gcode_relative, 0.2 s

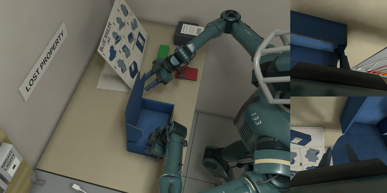R 533 -158 144, 64 32 -70, -45 89 -1, 44. L 457 103 58, 47 0 -88, 0 100 0, 9. Base. Camera 332 637 1150, 15 -58 -80, -97 -25 0

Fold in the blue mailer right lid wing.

T1 G91 G1 X-14.6 Y4.4 Z-1.1 A0.0 B0.0 C0.0 S43.9
T2 G91 G1 X0.0 Y0.0 Z0.0 A0.0 B0.0 C0.0 S6.1
